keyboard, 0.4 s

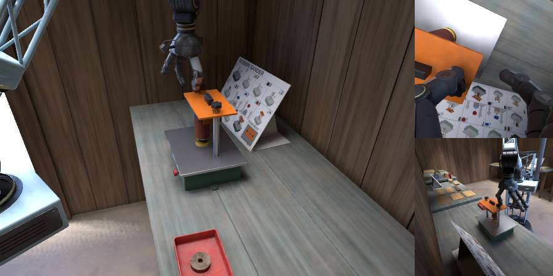R -71 374 1009, 0 100 0, -59 0 80, 56, tips 0 -44 177, 30 125 157, 0 35 178, -30 125 157. Camera 663, 0 52 86, 100 1 0

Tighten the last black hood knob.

> d10 s23 x9 thumb 0 1 0
